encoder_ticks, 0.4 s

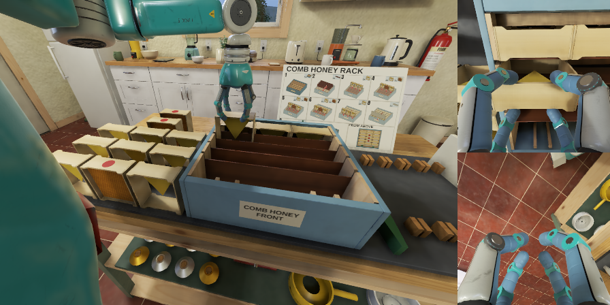R joints 53 100 -69 129 87 -68 21, 316 -424 213, 2 -2 -100, 92 38 1, 22, tips 0 -18 123, 18 0 123, 0 18 123, -18 0 123. L joints 46 63 -44 96 -104 93 25, 465 373 181, -1 -1 -100, 98 -21 0, 57, tips 0 35 123, 34 0 123, 0 -35 123, -34 0 123. Torso joints 527. Base. Head 46 34. Camera 138 63 359, 58 59 -56, 72 -70 0
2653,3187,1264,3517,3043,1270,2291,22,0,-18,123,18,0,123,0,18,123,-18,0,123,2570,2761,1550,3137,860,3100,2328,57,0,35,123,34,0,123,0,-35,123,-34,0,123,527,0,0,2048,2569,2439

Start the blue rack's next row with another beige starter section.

2653,3187,1264,3518,3043,1271,2291,22,0,-18,123,19,0,123,0,18,123,-18,0,124,2536,2733,1524,3107,818,3047,2315,41,0,33,123,30,0,123,0,-33,123,-31,0,122,527,0,0,2048,2568,2439
